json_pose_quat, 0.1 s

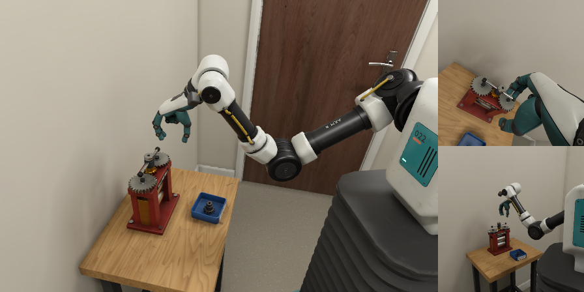R 577 -301 326, 1 0 -100, 93 -38 1, 50, tips 15 14 124, 24 79 125, 7 79 125, -10 40 66, -21 39 58. Base. Camera 580 413 789, -15 -81 -57, -99 16 4
{"arm": {"position": [0.577, -0.301, 0.326], "rotation": [0.002, 0.830, 0.558, 0.004], "gripper": 0.050, "thumb": [0.015, 0.014, 0.124], "index": [0.024, 0.079, 0.125], "middle": [0.007, 0.079, 0.125], "ring": [-0.010, 0.040, 0.066], "little": [-0.021, 0.039, 0.058]}, "base": [0.000, 0.000, 0.000]}

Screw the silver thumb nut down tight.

{"arm": {"position": [0.570, -0.297, 0.327], "rotation": [-0.001, 0.824, 0.566, 0.002], "thumb": [0.015, 0.015, 0.124], "ring": [-0.010, 0.040, 0.065], "little": [-0.021, 0.039, 0.059]}}
